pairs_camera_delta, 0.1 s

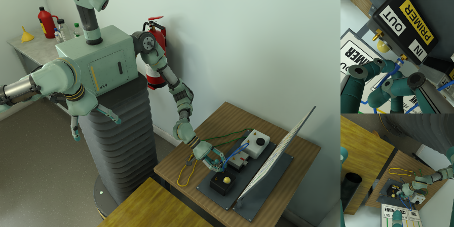R -255 20 885, 12 52 85, 60 -72 35, 142, tips 0 -82 147, 71 41 147, -71 41 147. L 228 246 1186, 72 69 -8, -19 31 93, 22, tips 0 -29 102, 7 -9 145, -15 -9 147. Base. Camera 1890, -4 -72 -69

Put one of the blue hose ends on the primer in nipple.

R: position x=+2 y=+1 z=-1 rotation rx=+0.0 ry=-0.1 rz=+0.1 | L: position x=+0 y=+8 z=+7 rotation rx=+0.7 ry=-0.5 rz=+0.7 grip=-19 thumb thumb_x=+0 thumb_y=+0 thumb_z=+0 index index_x=-12 index_y=+10 index_z=-8 middle middle_x=+19 middle_y=+10 middle_z=-11 | base forward=+0 left=+0 turn_left=+0.0
